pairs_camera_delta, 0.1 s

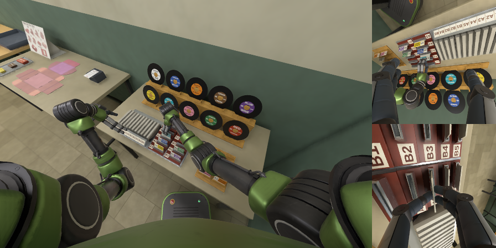R -142 62 903, -28 78 56, -42 42 -80, 0, tips 0 -9 145, 12 7 146, -12 7 146. L -370 -11 684, 42 36 84, -58 -60 55, 126, tips 0 75 145, 12 -74 147, -12 -74 147. Base. Camera 878, 0 -56 -83

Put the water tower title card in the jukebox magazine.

R: position x=-1 y=+6 z=+5 thumb thumb_x=+0 thumb_y=+5 thumb_z=-2 index index_x=+0 index_y=-5 index_z=-2 middle middle_x=+0 middle_y=-5 middle_z=-2 | L: position x=+0 y=+0 z=+0 rotation rx=+0.0 ry=-0.1 rz=+0.0 | base forward=+0 left=+0 turn_left=+0.0
